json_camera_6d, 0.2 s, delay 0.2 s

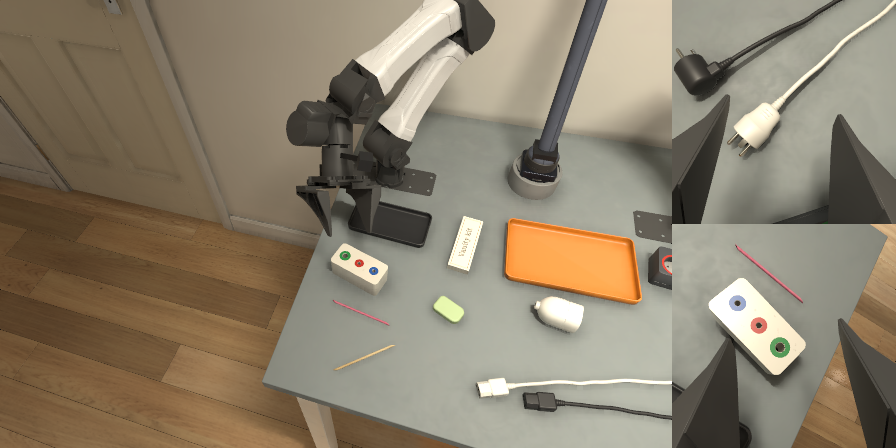R 24 7 784, 2 99 12, -90 7 -44, 75. L 652 147 637, -40 87 27, -63 -48 61, 75. Camera 744, -5 -60 -80
{"right": {"position": [0.024, 0.007, 0.784], "rotation": [0.444, 0.105, -0.890, -0.896, 0.069, -0.439], "gripper": 0.075}, "left": {"position": [0.652, 0.147, 0.637], "rotation": [-0.660, -0.074, -0.747, -0.633, -0.481, 0.607], "gripper": 0.075}}

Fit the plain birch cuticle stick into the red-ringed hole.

{"right": {"position": [0.026, 0.012, 0.782], "rotation": [0.490, 0.126, -0.862, -0.871, 0.072, -0.485], "gripper": 0.030}, "left": {"position": [0.652, 0.147, 0.637], "rotation": [-0.660, -0.074, -0.747, -0.633, -0.481, 0.607], "gripper": 0.075}}
